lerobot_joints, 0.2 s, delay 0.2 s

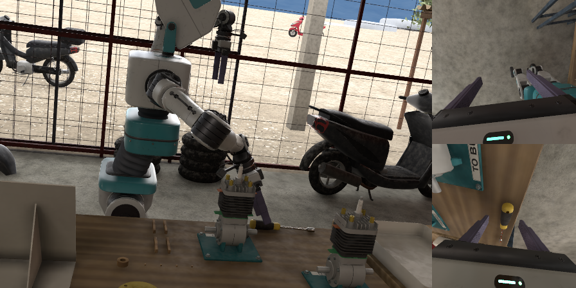R joints 66 72 -97 131 -145 70 72, 414 -312 48, 45 -11 -89, 1 99 -12, 87. L joints -8 127 40 111 -45 99 -139, 324 299 416, 0 0 -100, 0 -100 0, 128. Torso joints 395. Base. Camera -89 -1718 638, 21 95 -24, 97 -18 14
{"right_j1.pos": 66.4, "right_j2.pos": 71.9, "right_j3.pos": -96.9, "right_j4.pos": 131.1, "right_j5.pos": -144.5, "right_j6.pos": 69.6, "right_j7.pos": 72.0, "right_grip.pos": 68, "left_j1.pos": -8.0, "left_j2.pos": 127.1, "left_j3.pos": 39.9, "left_j4.pos": 111.0, "left_j5.pos": -44.8, "left_j6.pos": 99.2, "left_j7.pos": -139.1, "left_grip.pos": 100, "t1.pos": 395.3, "forward.pos": 0.0, "left.pos": 0.0, "turn_left.pos": 0.0}

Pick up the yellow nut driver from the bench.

{"right_j1.pos": 63.2, "right_j2.pos": 70.1, "right_j3.pos": -97.9, "right_j4.pos": 128.3, "right_j5.pos": -148.4, "right_j6.pos": 67.5, "right_j7.pos": 73.8, "right_grip.pos": 34, "left_j1.pos": -8.0, "left_j2.pos": 127.1, "left_j3.pos": 39.9, "left_j4.pos": 111.0, "left_j5.pos": -44.8, "left_j6.pos": 99.2, "left_j7.pos": -139.1, "left_grip.pos": 100, "t1.pos": 395.4, "forward.pos": -0.1, "left.pos": 0.0, "turn_left.pos": 0.0}
